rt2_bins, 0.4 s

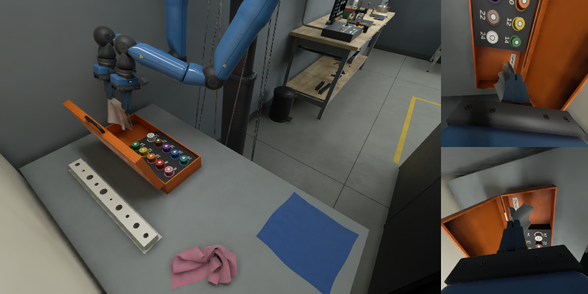R 445 -266 221, 26 7 -96, -96 0 -27, 2. L 445 -154 221, 26 -4 -96, 96 0 26, 2. Base. Camera 779 588 701, -58 -44 -69, -64 77 4

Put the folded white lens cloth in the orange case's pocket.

0 130 127 114 128 128 128 255 131 127 114 128 128 128 254 128 128 128
